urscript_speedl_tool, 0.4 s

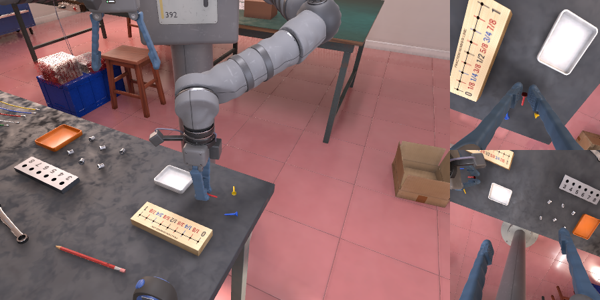R -232 275 697, 0 100 0, -100 0 -6, 124. L -53 526 527, 1 100 0, 19 0 98, 11. Camera 562, 0 61 80, 100 0 0

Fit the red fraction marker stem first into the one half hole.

speedl(in_tool([0.000, 0.000, 0.000, 0.00, 0.00, 0.00]), a=5) # right
rq_move(0) # right
speedl(in_tool([0.036, -0.046, -0.092, 0.11, 0.75, -0.52]), a=5) # left
rq_move(238) # left
